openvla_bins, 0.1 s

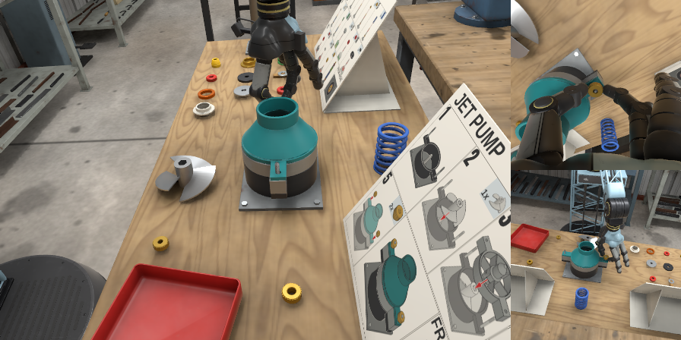R 49 -148 843, 9 78 62, 64 -52 57, 24, tips 0 -26 175, 30 106 171, 0 22 178, -30 104 171. Base. Camera 536, -9 -78 -62

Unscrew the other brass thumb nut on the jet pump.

128 128 128 131 156 151 39 128 127 128 128 128 128 128 128 128 128 128 128 128 128 128
